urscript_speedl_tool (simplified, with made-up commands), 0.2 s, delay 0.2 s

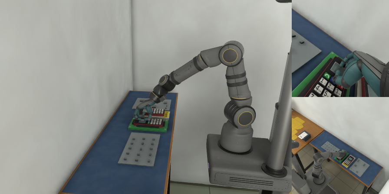R -18 518 1063, -5 97 -24, -99 -1 16, 5, tips 16 26 88, 16 51 90, 5 36 59. Base. Camera 538, 0 35 94, 100 0 0

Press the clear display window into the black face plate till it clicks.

speedl(in_tool([0.032, -0.016, -0.105, 0.02, -0.13, 0.01]), a=5)
rq_move(163)
set_thumb([-0.004, -0.092, 0.054])
set_index([-0.008, 0.098, 0.049])
set_middle([0.000, 0.000, 0.022])
set_base([0.000, 0.000, 0.00])
